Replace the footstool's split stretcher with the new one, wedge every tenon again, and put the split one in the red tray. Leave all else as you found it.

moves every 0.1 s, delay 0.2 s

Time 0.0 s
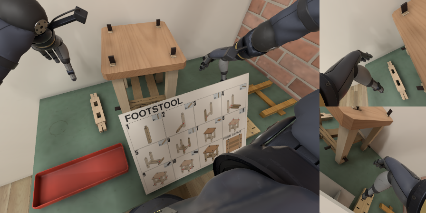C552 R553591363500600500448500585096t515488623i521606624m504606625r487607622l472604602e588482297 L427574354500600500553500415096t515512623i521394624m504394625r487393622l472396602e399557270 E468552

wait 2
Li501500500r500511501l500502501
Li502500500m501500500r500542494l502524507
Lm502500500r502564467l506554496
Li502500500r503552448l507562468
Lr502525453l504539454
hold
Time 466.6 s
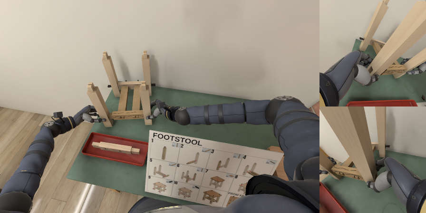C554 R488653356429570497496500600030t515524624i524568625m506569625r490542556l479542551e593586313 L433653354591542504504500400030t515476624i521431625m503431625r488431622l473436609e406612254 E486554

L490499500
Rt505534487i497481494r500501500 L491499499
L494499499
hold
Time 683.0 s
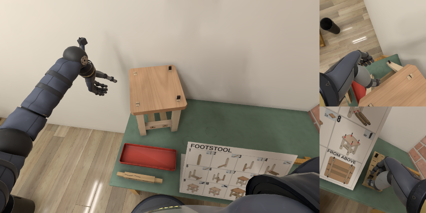C554 R642695272478595520517483597006t515532624i515562625m506543574r490540566l479539559e591611213 L443623379563572529576436492058t515490624i521416625m504417625r488416622l472414610e408586286 E486554

Rt500504500i501495500
Rt500504500i501495500
Rt500504500i501495500
Rt500501500i500498500
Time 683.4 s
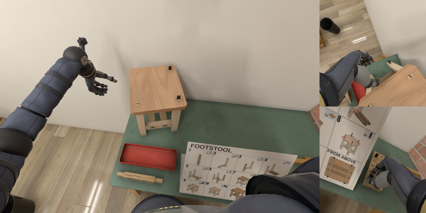C554 R642695272478595520517483597000t515536624i516557626m506543574r490540566l479539559e591611213 L443623379563572529576436492058t515490624i521416625m504417625r488416622l472414610e408586286 E486554

Rt501504498i501494497m500500499l500500499
Rt501509497i502490496m500500497r500500497l500500497
Rt501510497i502489496
R500500500m500500497r500500497
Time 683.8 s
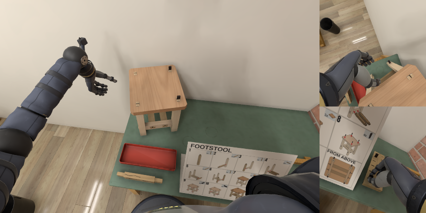C554 R642695272478595520517483597000t515537625i516555626m506543574r490540566l479539559e591611213 L443623379563572529576436492058t515490624i521416625m504417625r488416622l472414610e408586286 E486554

Rm500500497r500500497l501501498
Rm500500497l501501498
Rm500500497r500500497l501501498
Rm500500497r500500497l500500498
R500498500
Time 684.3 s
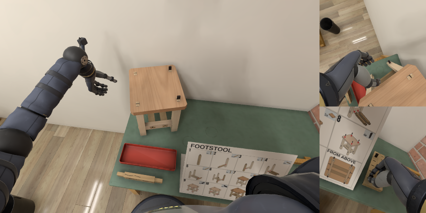C554 R642695272478595520517483597000t515538624i517555626m506543569r491540561l479540555e591611213 L443623379563572529576436492058t515490624i521416625m504417625r488416622l472414610e408586286 E486554

R499491499t501508497i501491496m500500497r499501498l500500498
R499482498m500500497r499501498l500501498e498491483
R500474499501500500500t501507497i501492497
R501470503m500501498r500501499
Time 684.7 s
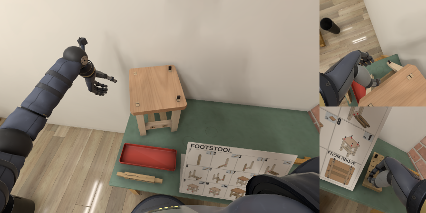C554 R641692272478595520517483597000t515538624i517554625m506544565r490540558l479540553e591610212 L443623379563572529576436492058t515490624i521416625m504417625r488416622l472414610e408586286 E486554

R506470516502500501500t501507498r500502499l500501499
R509472529504499502500
R511473537504499503500
R510472540504499503500
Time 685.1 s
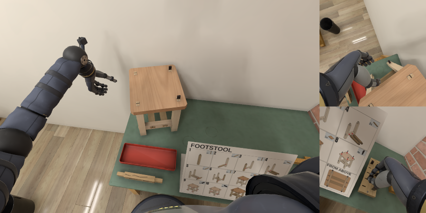C553 R643679277477595522517481597000t515538624i517554625m506545563r490542556l478542551e592606206 L443623379563572530576436492058t515490624i521416625m504417625r488416622l472414610e408586287 E486554

R507470540504498503500
R503469539505497502500
R499469539505496502500e518494513
R495469539504495502500e518493513
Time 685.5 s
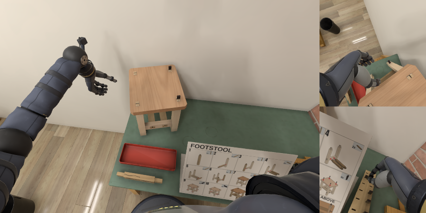C554 R646667293472592527515476596000t515538624i517554625m506545563r490542556l478542551e599604211 L443623379563572529576436492058t515490624i521416625m504417625r488416622l472414610e408586286 E486554

R489470538503493502500
R482471536503492502500
R474473532502491501500
R467475528501490501500
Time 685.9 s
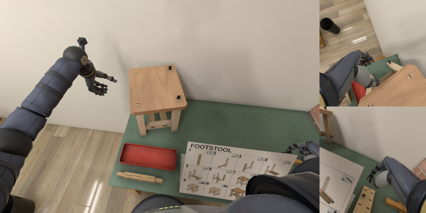C554 R642653312467590529506471596000t515538624i517554625m506545563r490542556l478542551e607602218 L443623379563572529576436492058t515490624i521416625m504417625r488416622l472414610e408586286 E486554

R462478523500489501500
R458480519500489501500
R456483516499489502500
R455485515499490502500e508494505
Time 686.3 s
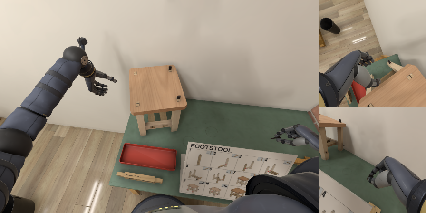C554 R628644321462589525493471595000t515538624i517554625m506545563r490542556l478542551e610601220 L443623379563572529576436492058t515490624i521416625m504417625r488416622l472414610e408586286 E486554

R454485514498490502500e509494506
R453486512498491503500e508496508
R453486513498492503500e508498511
R453486513497492503500
